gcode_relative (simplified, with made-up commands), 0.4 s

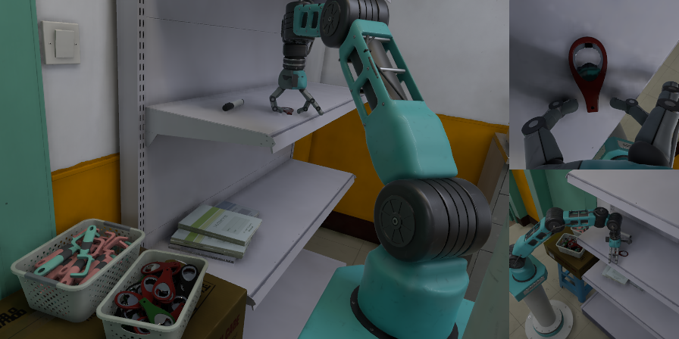R 422 -445 1096, -2 -9 -100, -87 -49 6, 39, tips 0 -28 108, 19 86 109, 0 26 110, -19 86 109. Camera 43 560 1299, 40 -85 -34, -89 -45 10

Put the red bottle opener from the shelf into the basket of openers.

G91 G1 X0.0 Y-0.2 Z-4.0 A0.0 B0.0 C0.0 S38.6
